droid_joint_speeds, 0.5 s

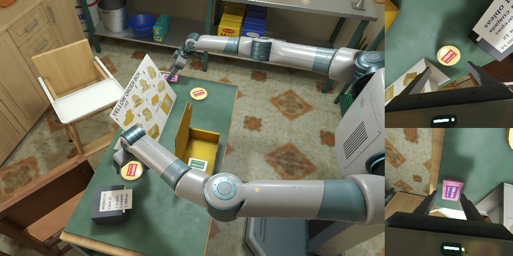R joints 71 31 -65 30 75 -53 -13, 903 -465 41, 50 6 -86, -12 99 0, 75. L joints 83 16 -89 45 86 -64 -1, 878 147 96, 30 -17 -94, 50 87 0, 118. Torso joints 737. Base. Camera 524 606 1004, 13 -60 -79, -97 -24 2

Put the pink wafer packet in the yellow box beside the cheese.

[0.00, -0.03, 0.02, -0.06, 0.01, 0.01, -0.05, 0.41, 0.00, 0.00, 0.00, 0.00, 0.00, 0.00, 0.00, 0.08, 0.000, 0.000, 0.000, 0.000]
